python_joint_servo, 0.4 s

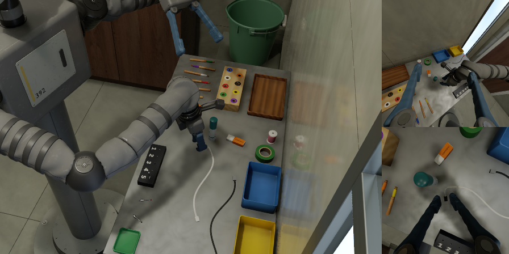R joints 76 -3 -83 83 -143 101 0, 495 182 917, 14 19 -97, 80 -61 0, 24. L joints 48 74 -4 142 -123 99 14, 434 267 1227, 73 -35 -59, -35 -93 13, 124. Camera 870 -531 1916, -33 57 -75, 86 52 2
right.servo_j([1.330, -0.051, -1.443, 1.441, -2.497, 1.771, -0.007])
right.gripper.move(0.024)
left.servo_j([0.842, 1.283, -0.075, 2.478, -2.153, 1.733, 0.243])
left.gripper.move(0.124)

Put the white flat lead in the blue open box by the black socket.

right.servo_j([1.308, -0.058, -1.488, 1.410, -2.487, 1.694, 0.029])
left.servo_j([0.840, 1.283, -0.074, 2.477, -2.153, 1.731, 0.242])
